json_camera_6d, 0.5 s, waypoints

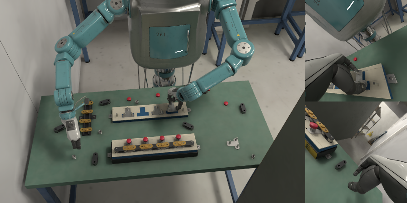R -320 181 1264, 0 63 78, 22 76 -61, 12, tips 15 27 124, 15 66 125, 6 43 74. L 103 16 1426, -6 67 74, 60 62 -51, 25, tips 16 -19 124, 15 -73 125, 6 -45 63. Base. Camera 1170, -1 -63 -78
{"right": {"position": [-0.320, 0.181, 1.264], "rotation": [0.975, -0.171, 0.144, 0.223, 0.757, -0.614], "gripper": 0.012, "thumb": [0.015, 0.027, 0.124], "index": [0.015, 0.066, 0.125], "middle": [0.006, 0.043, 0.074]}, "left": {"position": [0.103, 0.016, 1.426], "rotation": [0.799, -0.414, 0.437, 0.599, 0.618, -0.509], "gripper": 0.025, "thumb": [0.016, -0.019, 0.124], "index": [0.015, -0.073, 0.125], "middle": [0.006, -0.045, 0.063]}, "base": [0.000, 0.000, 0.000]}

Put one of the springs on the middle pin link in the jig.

{"right": {"position": [-0.345, 0.221, 1.268], "rotation": [0.993, 0.089, -0.079, -0.119, 0.773, -0.623], "gripper": 0.012, "thumb": [0.015, 0.028, 0.124], "index": [0.015, 0.066, 0.125], "middle": [0.006, 0.043, 0.075]}, "left": {"position": [0.102, 0.022, 1.433], "rotation": [0.811, -0.401, 0.427, 0.583, 0.627, -0.518], "gripper": 0.010, "thumb": [0.016, -0.029, 0.122], "index": [0.016, -0.063, 0.123], "middle": [0.006, -0.045, 0.063]}, "base": [0.000, 0.000, 0.000]}
